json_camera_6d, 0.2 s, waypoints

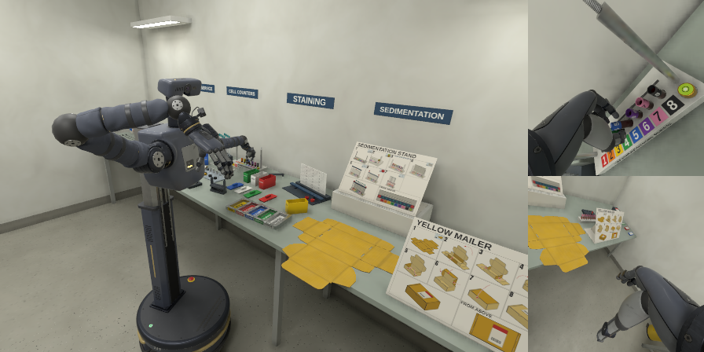R -162 -16 939, -2 93 36, 94 14 -31, 96, tips 15 -12 123, 21 106 124, 4 106 125, -13 107 122, -28 104 102. L -116 -123 2315, -22 81 54, -72 24 -65, 14, tips 15 -26 124, 15 -68 125, 6 -43 74, -10 -40 66, -21 -39 59. Base. Camera 777, 2 -93 -36
{"right": {"position": [-0.162, -0.016, 0.939], "rotation": [0.342, -0.330, 0.880, 0.939, 0.142, -0.312], "gripper": 0.096, "thumb": [0.015, -0.012, 0.123], "index": [0.021, 0.106, 0.124], "middle": [0.004, 0.106, 0.125], "ring": [-0.013, 0.107, 0.122], "little": [-0.028, 0.104, 0.102]}, "left": {"position": [-0.116, -0.123, 2.315], "rotation": [0.662, 0.532, -0.529, -0.717, 0.245, -0.652], "gripper": 0.014, "thumb": [0.015, -0.026, 0.124], "index": [0.015, -0.068, 0.125], "middle": [0.006, -0.043, 0.074], "ring": [-0.010, -0.040, 0.066], "little": [-0.021, -0.039, 0.059]}, "base": [0.000, 0.000, 0.000]}

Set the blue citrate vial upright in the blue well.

{"right": {"position": [-0.162, -0.016, 0.939], "rotation": [0.342, -0.329, 0.880, 0.940, 0.142, -0.312], "gripper": 0.096, "thumb": [0.015, -0.012, 0.123], "index": [0.021, 0.106, 0.124], "middle": [0.004, 0.106, 0.125], "ring": [-0.013, 0.107, 0.122], "little": [-0.028, 0.104, 0.102]}, "left": {"position": [-0.119, -0.125, 2.317], "rotation": [0.704, 0.405, -0.583, -0.698, 0.246, -0.672], "gripper": 0.014, "thumb": [0.015, -0.026, 0.124], "index": [0.015, -0.068, 0.125], "middle": [0.006, -0.043, 0.074], "ring": [-0.010, -0.040, 0.066], "little": [-0.021, -0.039, 0.059]}, "base": [0.000, 0.000, 0.000]}
